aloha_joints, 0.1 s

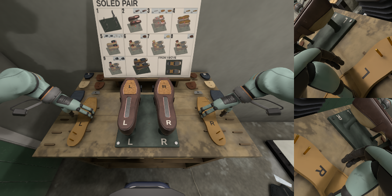R joints 59 94 -45 111 148 -76 -44, 457 -285 40, 0 0 -100, -1 100 0, 73, tips 13 -3 104, 18 82 105, 3 83 105. L joints 63 95 -49 112 150 -74 -47, 454 287 39, 0 0 -100, 3 100 0, 74, tips 12 4 104, 17 -82 105, 3 -82 105. Torso joints 121. Base. Head 0 33. Camera 238 0 417, 64 0 -77, 0 -100 0
[1.091, 1.661, -0.862, 1.951, 2.615, -1.300, -0.821, 0.92, 0.012, 0.004, 0.104, 0.017, -0.082, 0.105, 0.003, -0.082, 0.105, 1.036, 1.632, -0.779, 1.942, 2.590, -1.326, -0.768, 0.91, 0.013, -0.003, 0.104, 0.018, 0.082, 0.105, 0.003, 0.083, 0.105, 0.121, 0.000, 0.000, 0.000, 0.002, 0.569]

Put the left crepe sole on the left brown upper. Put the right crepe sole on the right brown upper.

[1.061, 1.648, -0.867, 1.953, 2.582, -1.266, -0.845, 0.92, 0.012, 0.006, 0.104, 0.017, -0.082, 0.106, 0.003, -0.082, 0.105, 1.006, 1.614, -0.785, 1.940, 2.554, -1.293, -0.791, 0.91, 0.013, -0.003, 0.104, 0.018, 0.082, 0.105, 0.003, 0.082, 0.105, 0.121, 0.000, 0.000, 0.000, -0.001, 0.566]
